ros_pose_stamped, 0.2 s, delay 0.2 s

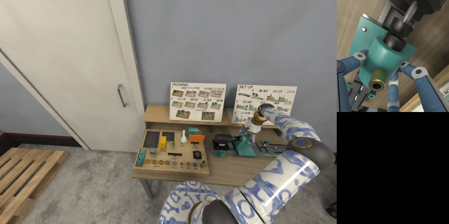R 533 -347 154, 2 1 -100, 100 0 2, 28, tips 0 -53 146, 4 5 146, -6 5 146. Base. Head 4 42. Camera 25 155 812, 74 5 -67, 7 -100 0
pose: {position: {x: 0.5329, y: -0.3473, z: 0.1538}, orientation: {x: 0.705, y: 0.709, z: 0.011, w: 0.004}}
gripper: {position: 0.0285}
thumb: {thumb_x: 0.0000, thumb_y: -0.0527, thumb_z: 0.1461}
index: {index_x: 0.0041, index_y: 0.0050, index_z: 0.1463}
middle: {middle_x: -0.0056, middle_y: 0.0051, middle_z: 0.1460}
base: {forward: 0.0000, left: 0.0000, turn_left: 0.000}
head: {pan: 0.068, tilt: 0.733}

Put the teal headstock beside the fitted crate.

pose: {position: {x: 0.5327, y: -0.3467, z: 0.1898}, orientation: {x: 0.705, y: 0.709, z: 0.008, w: 0.002}}
gripper: {position: 0.0403}
thumb: {thumb_x: 0.0000, thumb_y: -0.0159, thumb_z: 0.1373}
index: {index_x: -0.0306, index_y: -0.0176, index_z: 0.1094}
middle: {middle_x: 0.0289, middle_y: -0.0165, middle_z: 0.1100}
base: {forward: -0.0001, left: 0.0000, turn_left: 0.000}
